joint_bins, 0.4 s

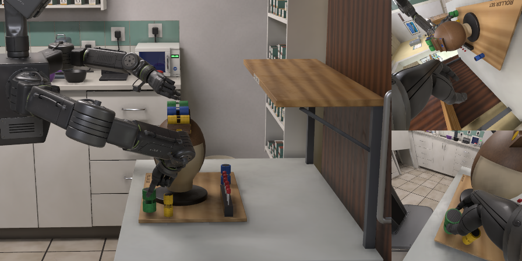R joints 82 72 -105 104 131 -60 -49, 379 -245 83, -44 16 -88, 34 94 0, 21, tips 13 15 104, 12 61 105, 5 37 59, -8 34 52, -18 33 47. L joints 101 68 -103 110 119 -23 -107, 575 187 266, 88 -18 -44, 25 96 10, 21, tips 13 -16 104, 13 -62 106, 6 -36 62, -8 -34 56, -18 -34 49. Torso joints 695. Camera 17 -1945 661, 27 93 -23, 96 -28 0

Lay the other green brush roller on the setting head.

169 148 154 198 84 108 190 21 128 128 128 128 128 128 128 128 126 128 128 127 129 128 127 128 128 128 128 128 128 128 67 128 128 128 128 128 128 128 128 128 128 128 128 128 128 128 128
